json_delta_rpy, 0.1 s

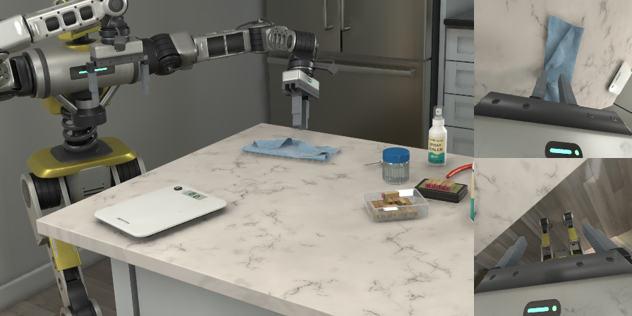R 341 -13 1093, 0 0 -100, 0 -100 0, 110. L 447 403 971, 42 -32 -85, 38 -79 48, 22. Camera 2022 -611 1523, -84 44 -32, 48 87 -5

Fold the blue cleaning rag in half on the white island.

{"left": {"position": {"x": 1.8, "y": 2.1, "z": 5.4}, "rotation": {"roll": 2.1, "pitch": 1.1, "yaw": -2.7}}}
